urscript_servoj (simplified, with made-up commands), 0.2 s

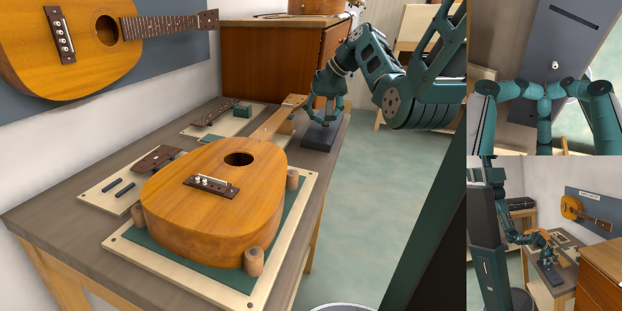R joints 109 17 95 32 -87 130, -9 -425 31, -1 0 -100, -58 81 0, 3, tips 0 -10 136, 9 5 137, -8 5 137. Torso joints 745. Base. Camera 457 192 343, -25 -83 -50, -95 30 -2
servoj([1.9097, 0.2963, 1.6633, 0.5538, -1.5177, 2.2726])
rq_move(249)
set_thumb([0.000, -0.010, 0.136])
set_index([0.009, 0.005, 0.137])
set_middle([-0.008, 0.005, 0.137])
set_torso([0.745])
set_base([0.000, 0.000, 0.0000])

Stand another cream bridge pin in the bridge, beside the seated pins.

servoj([1.9016, 0.3018, 1.7399, 0.5490, -1.5843, 2.3222])
rq_move(255)
set_thumb([0.000, -0.009, 0.135])
set_index([0.005, 0.003, 0.134])
set_middle([-0.003, 0.002, 0.134])
set_base([0.000, 0.000, -0.0002])
